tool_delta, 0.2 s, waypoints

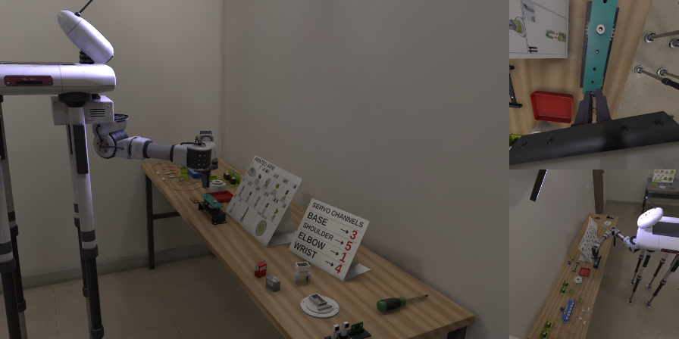R -209 611 1918, 0 100 0, -68 0 -74, 8. Base. Camera 741, 1 27 96, 100 -3 0

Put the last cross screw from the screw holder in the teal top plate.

R540512501500500467492
